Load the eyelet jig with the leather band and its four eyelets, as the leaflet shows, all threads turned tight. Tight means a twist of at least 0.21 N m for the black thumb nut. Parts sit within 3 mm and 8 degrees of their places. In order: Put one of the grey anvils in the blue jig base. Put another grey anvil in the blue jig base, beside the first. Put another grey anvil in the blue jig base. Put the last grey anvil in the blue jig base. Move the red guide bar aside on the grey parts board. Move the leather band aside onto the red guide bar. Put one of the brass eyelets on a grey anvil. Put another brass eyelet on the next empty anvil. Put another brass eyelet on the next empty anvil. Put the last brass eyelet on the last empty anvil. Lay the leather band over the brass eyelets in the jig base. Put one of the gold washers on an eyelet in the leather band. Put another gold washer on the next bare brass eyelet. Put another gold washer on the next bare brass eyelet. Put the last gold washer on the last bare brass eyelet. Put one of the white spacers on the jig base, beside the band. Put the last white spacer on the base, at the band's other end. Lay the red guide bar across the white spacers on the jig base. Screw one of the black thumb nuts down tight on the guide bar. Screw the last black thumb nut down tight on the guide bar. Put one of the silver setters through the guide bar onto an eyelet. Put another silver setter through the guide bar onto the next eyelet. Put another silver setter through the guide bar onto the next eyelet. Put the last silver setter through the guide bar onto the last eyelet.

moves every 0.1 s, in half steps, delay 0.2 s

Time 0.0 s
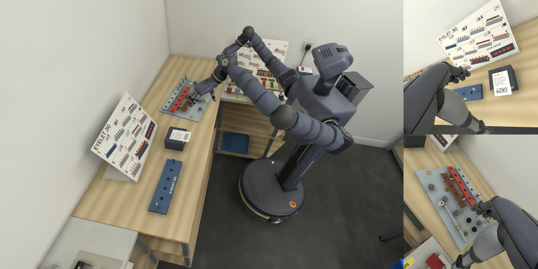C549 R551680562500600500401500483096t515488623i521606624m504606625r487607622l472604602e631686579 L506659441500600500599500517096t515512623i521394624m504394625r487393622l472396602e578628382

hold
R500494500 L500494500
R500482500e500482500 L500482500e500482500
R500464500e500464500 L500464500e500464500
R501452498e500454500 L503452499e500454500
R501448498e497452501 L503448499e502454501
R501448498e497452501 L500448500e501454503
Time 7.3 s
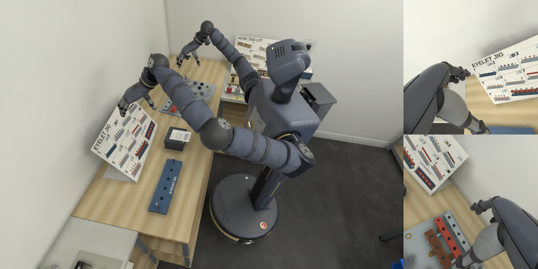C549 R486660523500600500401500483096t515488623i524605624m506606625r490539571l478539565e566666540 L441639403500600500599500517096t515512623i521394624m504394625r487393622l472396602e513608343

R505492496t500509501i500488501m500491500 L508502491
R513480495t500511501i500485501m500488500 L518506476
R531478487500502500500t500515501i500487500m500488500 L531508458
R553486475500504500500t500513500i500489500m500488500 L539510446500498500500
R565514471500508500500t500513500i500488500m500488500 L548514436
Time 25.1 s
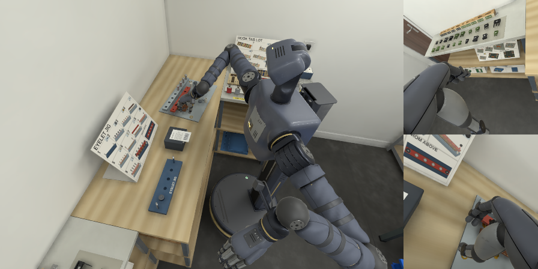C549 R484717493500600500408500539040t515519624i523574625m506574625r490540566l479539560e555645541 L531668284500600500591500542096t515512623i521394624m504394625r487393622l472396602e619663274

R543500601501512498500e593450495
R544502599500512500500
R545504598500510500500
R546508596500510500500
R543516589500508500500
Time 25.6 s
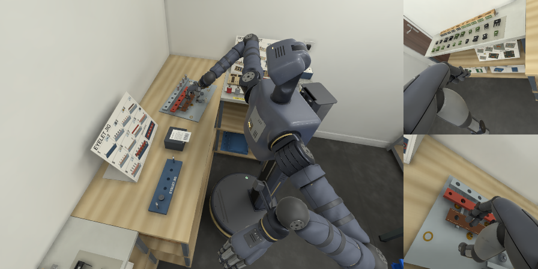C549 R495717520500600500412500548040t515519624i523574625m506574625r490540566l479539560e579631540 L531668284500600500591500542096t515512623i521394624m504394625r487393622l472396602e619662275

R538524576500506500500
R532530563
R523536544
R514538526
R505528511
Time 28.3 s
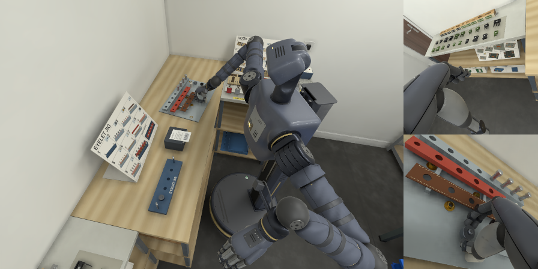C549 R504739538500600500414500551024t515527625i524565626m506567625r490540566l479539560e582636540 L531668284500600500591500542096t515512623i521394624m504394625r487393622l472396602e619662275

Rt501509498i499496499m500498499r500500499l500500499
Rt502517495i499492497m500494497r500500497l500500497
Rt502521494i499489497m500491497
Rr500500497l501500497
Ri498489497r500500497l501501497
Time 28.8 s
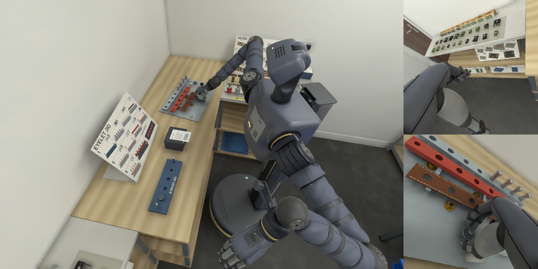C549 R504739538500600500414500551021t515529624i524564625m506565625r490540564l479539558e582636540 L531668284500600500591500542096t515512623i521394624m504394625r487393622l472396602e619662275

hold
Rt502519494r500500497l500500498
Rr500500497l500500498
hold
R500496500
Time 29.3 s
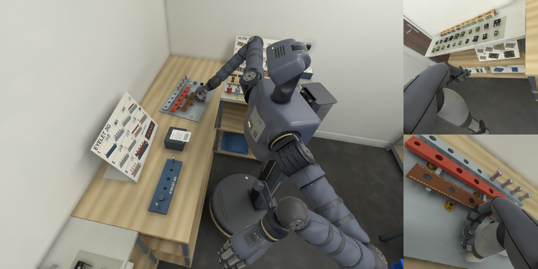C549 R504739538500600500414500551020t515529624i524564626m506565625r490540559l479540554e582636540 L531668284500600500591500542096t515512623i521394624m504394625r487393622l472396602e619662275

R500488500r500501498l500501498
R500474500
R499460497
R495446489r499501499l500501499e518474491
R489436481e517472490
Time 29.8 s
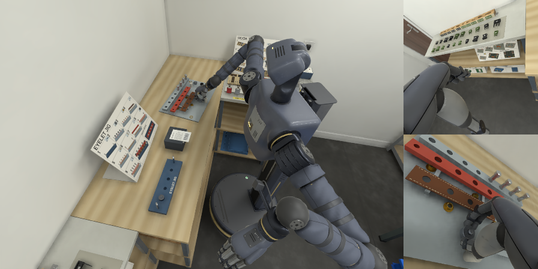C549 R504734538500600500414500551020t515529624i524564626m506565625r490541557l479541551e584632539 L531668285500600500591500542096t515512623i521394624m504394625r487393622l472396602e619662275

R480434462500498500500e506474492
R469436443500494500500t501519494r500502499e495484497
R459448424500492500500
R454462414500490500500
R453478405500490500500
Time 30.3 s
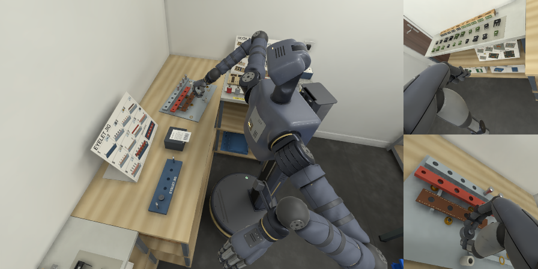C549 R498718526500600500413500549020t515529624i524564626m506565625r490543556l478542551e585628538 L531668284500600500591500542096t515512623i521394624m504394625r487393622l472396602e618663274

R452488403500490500500
R452496400500490500500
R454498399500490500500
R457500399500488500500
R460500398500488500500
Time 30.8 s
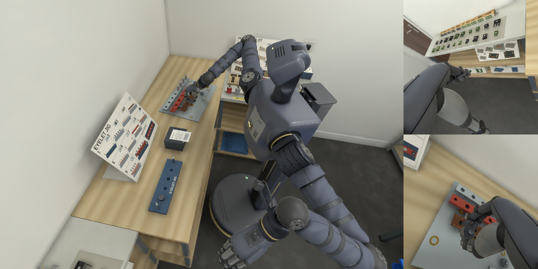C549 R485715499500600500408500540020t515529624i524564626m506565625r490543555l478542551e564639542 L531668284500600500591500542096t515512623i521394624m504394625r487393622l472396602e618663274

R461500397500490500500
R461500397500490500500
R464500396500490500500
R467500396500490500500e396550454
R469500395500490500500e396542440
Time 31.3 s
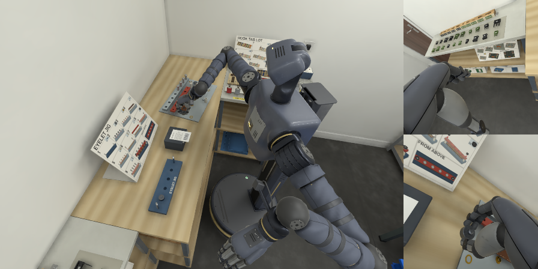C549 R476715475500600501405500532020t515529624i524564626m506565625r490543555l478542551e536656536 L531668284500600500591500542096t515512623i521394624m504394625r487393622l472396602e618663274

R469500395500490500500
R473500393500490500500
R475498394499488502500
R478500393499488502500
R479500392500490500500t503519494m500491496e429520409
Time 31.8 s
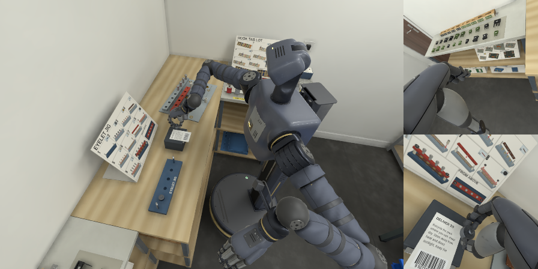C549 R467715443500600501402500522020t515529624i524564626m506565625r490543555l478542551e510667517 L531668284500600500591500542096t515512623i521394624m504394625r487393622l472396602e619662274

R480500393500490500500
R482498391499490502500
R483500392500490500500
R486500392500490500500e459506403
R489500391499490502500e467502406
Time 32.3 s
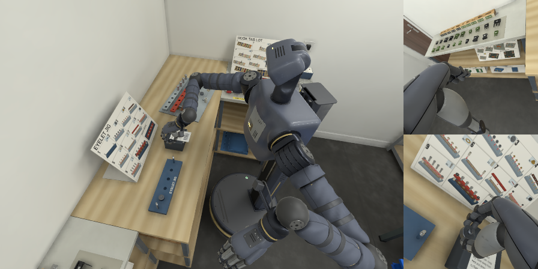C549 R462715417500600500401500513020t515529624i524564626m507565625r490543555l478542551e495673492 L531668284500600500591500542096t515512623i521394624m504394625r487393622l472396602e619662274

R490500392497490501500e474502406
R493504392498490499500e481504403
R495508393500490500500e488504403
R496516398499490502500e497506408
R497524408499492502500e503508417
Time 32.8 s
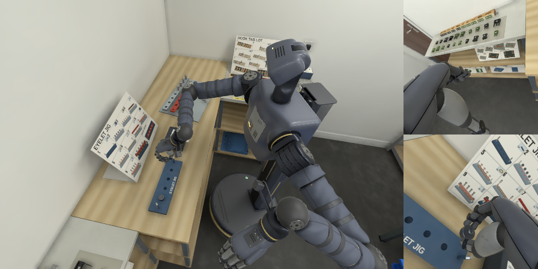C549 R460716385501600501400501503020t516529624i524564626m507565625r490543555l478542551e488673465 L531668284500600500591500542096t515512623i521394624m504394625r487393622l472396602e618663274

R499534427e508514431
R501542445499498502500e510516446
R500542468
R498536484
R501522496
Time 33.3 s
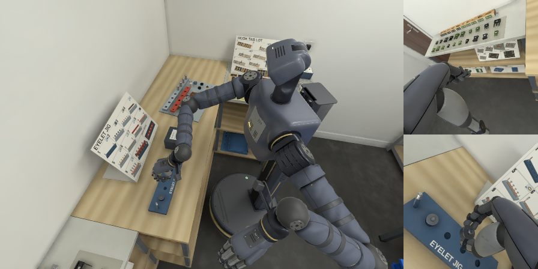C549 R459724367500600501400500499020t516529624i524564626m507565625r490543555l478542551e490676448 L531668284500600500591500542096t515512623i521394624m504394625r487393622l472396602e619663274

Rt501519494
hold
hold
R499518502
R499536502
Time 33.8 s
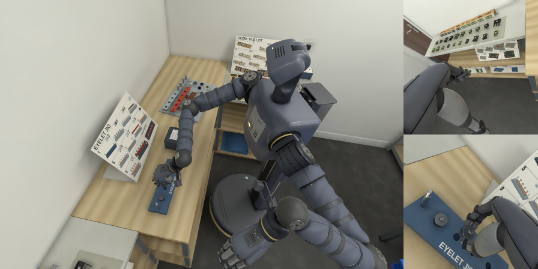C549 R459728366500600500400500499020t515529624i524564626m507565625r490543555l478542551e491678448 L531668284500600500591500542096t515512623i521394624m504394625r487393622l472396602e618663274

R502538501
R502528501
R500514500
hold
hold
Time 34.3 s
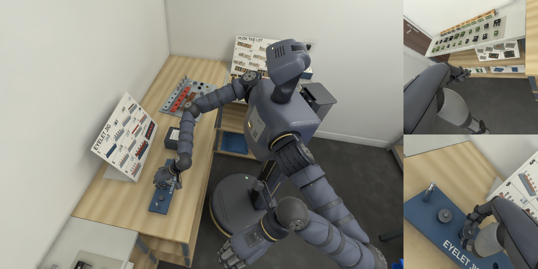C549 R459736366500600500400500499020t515529624i524564626m507565625r490543555l478542551e492682447 L531668284500600500591500542096t515512623i521394624m504394625r487393622l472396602e618663274

hold
R503500499497500501500
R503502499
R500504500
R500506500
R500506500
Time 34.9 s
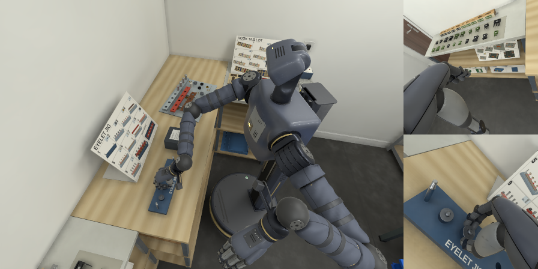C549 R459736366499600499400499499020t515529624i524564626m507565625r490543555l478542551e493682448 L531668284500600500591500542096t515512623i521394624m504394625r487393622l472396602e618663274

R500506500
R500506500
R502508501
hold
hold
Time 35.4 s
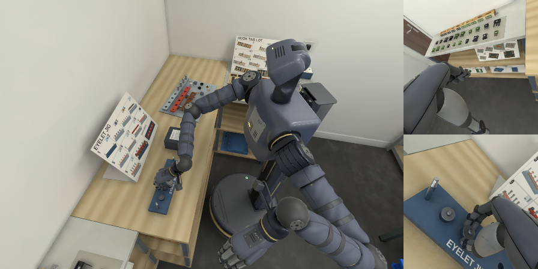C549 R459738366499600499400499499020t515529624i524564626m507565625r490543555l478542551e493683448 L531668284500600500591500542096t515512623i521394624m504394625r487393622l472396602e618663274

Rt500515496i499492498m500494498
Rt500505499i500497499m500498499
Rt500499500i500501500m500501500
Rt500498500i500502500m500502500
Rt500497500i499503500m500503500
Rt500496500i500504500m500504500
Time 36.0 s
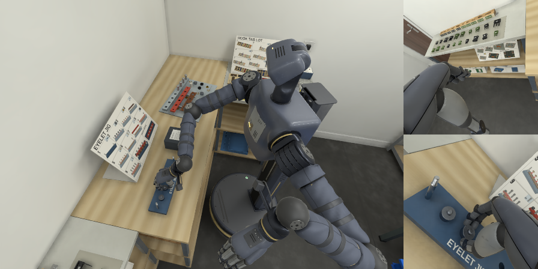C549 R459739366499600499400499499025t515527625i524566626m507567625r490543555l478542551e493683448 L531668284500600500591500542096t515512623i521394624m504394625r487393622l472396602e618663274

Rt500491500i500509500m500508500r500498504l500499504
Rt500491500i500507500m500505501r500499503l500499503
Rt500492500r500498507l501498506
Rt500497500m500501500r500499504l500500503
Rt500501500r500500502l500500503
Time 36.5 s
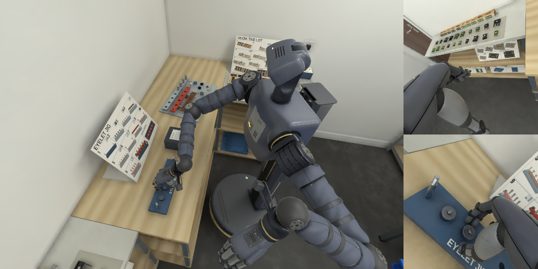C549 R459739366499600499400499499042t515517624i524574626m507574626r490541561l478540555e493683448 L531668284500600500591500542096t515512623i521394624m504394625r487393622l472396602e618663274

Rr500500502l500500502
Rt500502500
Rr500500502
Rt500501500r500500502l500500501
R500498500
R500492500l501500501
R500476500r500499501
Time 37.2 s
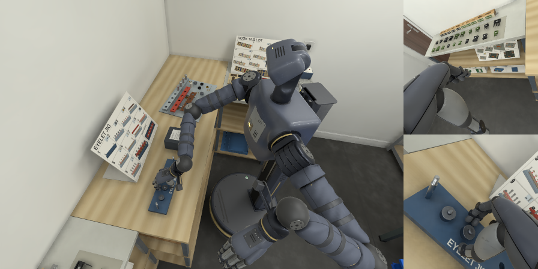C549 R459738366499600499400499499040t515519625i524574626m507574625r490541565l478540559e493683448 L531668284500600500591500542096t515512623i521394624m504394625r487393622l472396602e618663274

R499458502l501499501e489476505
R501442513e484468513
R505436525500502500500
R509438552501506498500
R514444577501510498500
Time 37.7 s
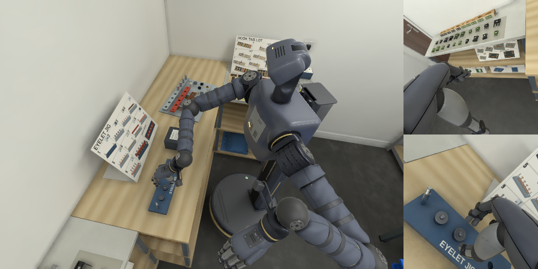C549 R460725370499600499400499500040t515519625i524574626m507574625r490540566l479539560e490678451 L531668284500600500591500542096t515512623i521394624m504394625r487393622l472396602e619663275

R517460596500516500500
R521476605500520500500e502494583
R523488609501524498500e508498585
R524494610501526498500e514502584
R523500612501526498500e521506584
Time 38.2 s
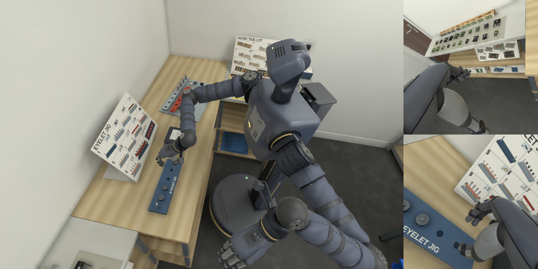C549 R465717396499600499402499517040t515519625i523574626m507574625r490540566l479539560e490676471 L531668284500600500591500542096t515512623i521394624m504394625r487393622l472396602e619662275

R523502612501526498500e527504586
R523502612501528498500e531500583
R526502612501528498500e534494586
R526502612501526498500e535474588
R524500610501526498500e540468587
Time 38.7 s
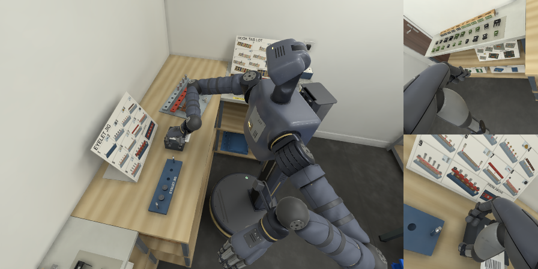C549 R472717426499600499409500541040t515519625i523574626m507574625r490540566l479539560e497676494 L531668284500600500591500542096t515512623i521394624m504394625r487393622l472396602e619663274

R524500610501526498500e551474585
R527500610501526498500e560480583
R527500610501526498500e566476581
R526500609501526498500e571470577
R526500609502526501500e577464571
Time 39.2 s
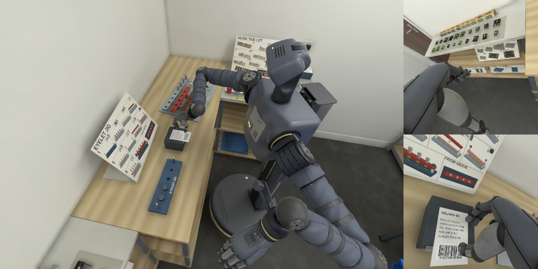C549 R478717452500600499419500559040t515519625i523574626m507574625r490540566l479539560e512669518 L531668284500600500591500542096t515512623i521394624m504394625r487393622l472396602e619663274

R528500608500526500500
R528500608501526498500
R528500608501526498500
R528500608500526500500
R530500609500526500500
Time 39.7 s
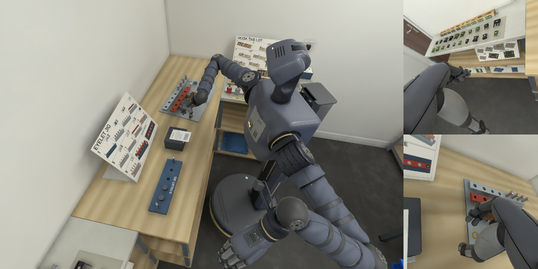C549 R485717482500600499436500577040t515519625i523574626m507574625r490540566l479539560e535657535 L531668284500600500591500542096t515512623i521394624m504394625r487393622l472396602e618663274

R530498609502526501500
R528498608503526499500
R529498607501526498500
R531500608500526500500
R531500608500526500500
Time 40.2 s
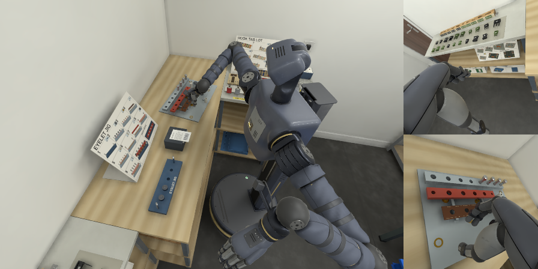C549 R493717511500600500456500590040t515519625i523574626m507574625r490540566l479539560e559642542 L531668284500600500591500542096t515512623i521394624m504394625r487393622l472396602e619663274

R531500608500526500500
R531502608500526500500
R531504608503524499500
R530510602503520499500e535484495
R528518594500516500500
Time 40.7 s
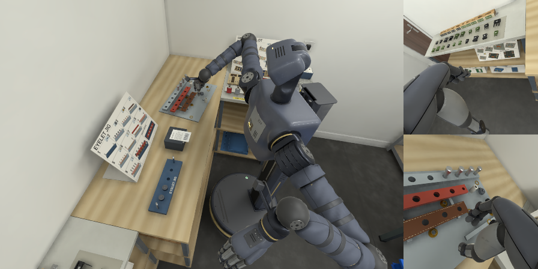C549 R502718543500600500481500598040t515519625i523574626m507574625r490540566l479539560e574631540 L531668284500600500591500542096t515512623i521394624m504394625r487393622l472396602e619663274

R524526579500512500500
R521534562
R512538539
R507536519502502501500
R503522507
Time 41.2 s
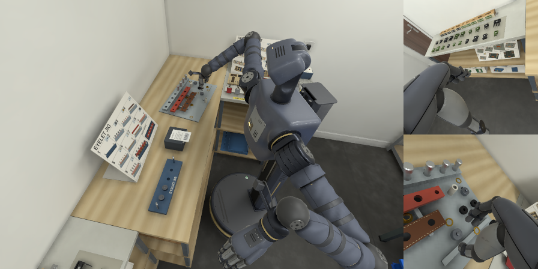C549 R507725559500600500487500599040t515519625i523574626m507574625r490540566l479539560e576630540 L531668284500600500591500542096t515512623i521394624m504394625r487393622l472396602e619662275

hold
hold
hold
R499516502
R499532502
R498542499
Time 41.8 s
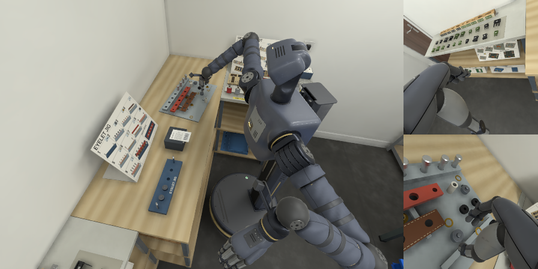C549 R507728560499600500488500599040t515519625i523574626m507575625r490540566l479539560e574631540 L531668284500600500591500542096t515512623i521394624m504394625r487393622l472396602e619662275

R498542499
R500534500
R500522500
R500512500
hold
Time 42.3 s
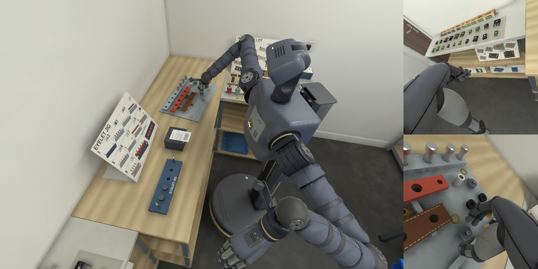C549 R507738560500600500488500599040t515519625i523574626m507574625r490540566l479539560e569635541 L531668284500600500591500542096t515512623i521394624m504394625r487393622l472396602e619662275

hold
hold
Rt500505500i500494500m500495500
hold
Rt500505500i500494500m500495500
Rt500505500i500494500m500495500
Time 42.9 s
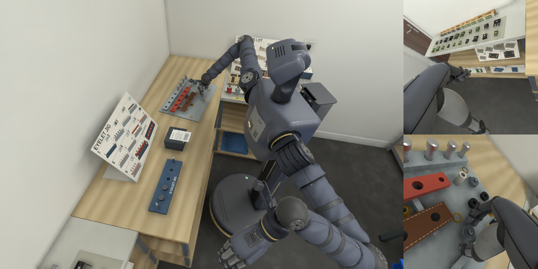C549 R507739560500600500488500599033t515522625i524570626m507571625r490540566l479539560e568635541 L531668284500600500591500542096t515512623i521394624m504394625r487393622l472396602e619662275

Rt500504500i500494500m500495500
Rt500505500i500494500m500495500
Rt500505500i500493500m500495500
Rt500505499i500497499m500498499
Rt501512497i499494498m499495498r500501498l500500498
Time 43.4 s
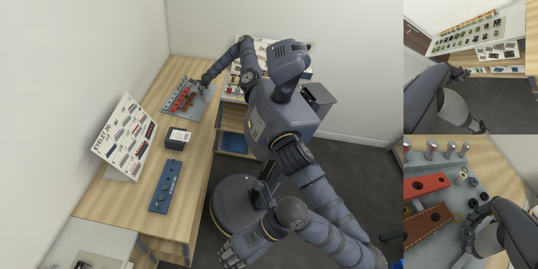C549 R507739560500600500488500599023t515527625i524563626m507565626r490540566l479539560e568635541 L531668284500600500591500542096t515512623i521394624m504394625r487393622l472396602e619662275

Rt502520493i498492496m499492496r500500497
Rt502521493i498490496l501500497
Rt502521493i498488496m500489496r500500497
Rt501520494r500500497l501501497
Rr500500497
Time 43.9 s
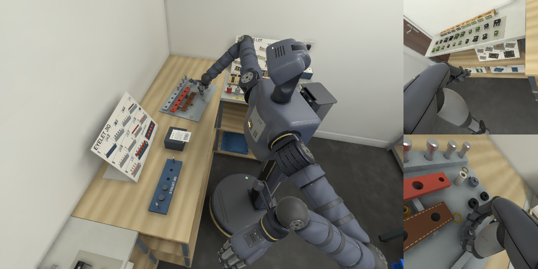C549 R507739560500600500488500599020t516529624i524563625m506565625r490540563l479539557e568635541 L531668284500600500591500542096t515512623i521394624m504394625r487393622l472396602e619662275

Rr500500497l500500498
Rr500500497l500500498e504506501
Re516514501
Rr500501498l500501498e516518501
Re516518501
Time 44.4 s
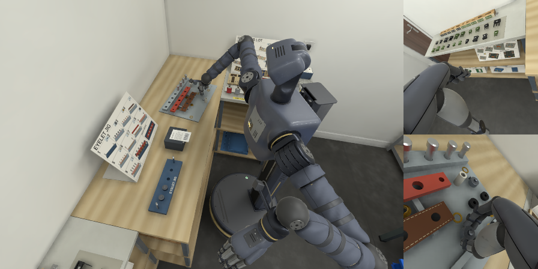C549 R507739560500600500488500599020t515529624i524562625m506565625r491540558l479540553e570637541 L531668284500600500591500542096t515512623i521394624m504394625r487393622l472396602e619662274

Re516520501
Rr499501499l500501499e519522501
Re522524500
hold
Rt502521493r500501499l500501499e507510500
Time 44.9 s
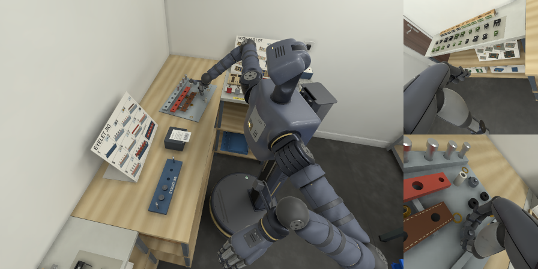C549 R507739560500600500488499599020t515529624i524562625m506565625r490541557l478541552e575642542 L531668284500600500591500542096t515512623i521394624m504394625r487393622l472396602e619663274

hold
hold
hold
hold
R500494500
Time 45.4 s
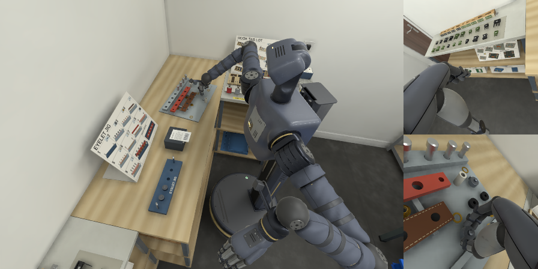C549 R507739560500600500488500599020t515529624i524562625m506565625r490542556l478542551e576644542 L531668284500600500591500542096t515512623i521394624m504394625r487393622l472396602e619662275

R500488500
R501474498
R501460496
R496444488500498500500
R494434477500496500500
R487432455500492500500
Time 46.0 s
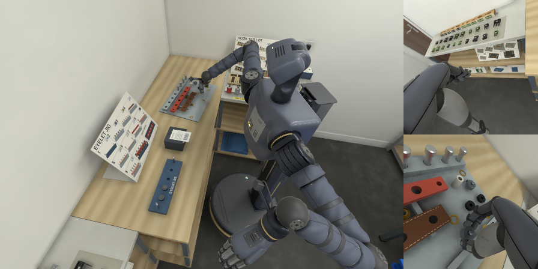C549 R507731559500600501488499599020t515529624i524562625m506565625r490542556l478542551e580642541 L531668284500600500591500542096t515512623i521394624m504394625r487393622l472396602e619662275

R478436432498488499500e508504498
R472448413498482499500e490510501
R467464403500478500500e475508505
R467482396500478500500e458510508
R466492393500478500500
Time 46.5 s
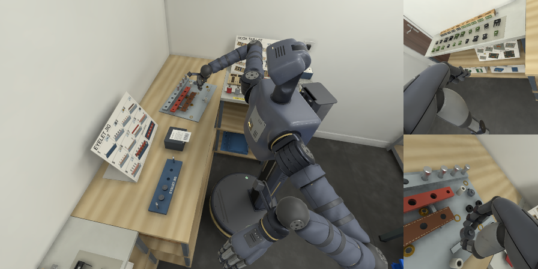C549 R502716543500600500477500597020t515529624i524562625m506565625r490542556l478542551e581642541 L531668284500600500591500542096t515512623i521394624m504394625r487393622l472396602e618663274

R469498392500476500500
R469498392498476499500
R467500391498478499500
R468500389500478500500
R470500391500476500500
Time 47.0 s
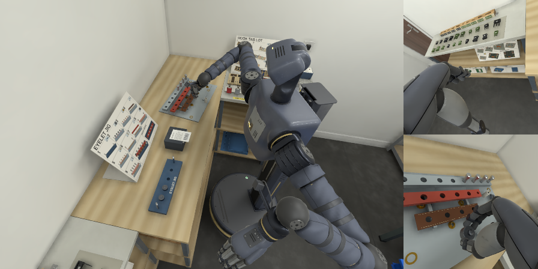C549 R492715511500600500455500589020t515529624i524562625m506565625r490542556l478542551e561646542 L531668284500600500591500542096t515512623i521394624m504394625r487393622l472396602e619662274

R470500391498476499500
R470500391498476499500
R472500392500478500500e390520460
R472500392500478500500
R470500391500476500500
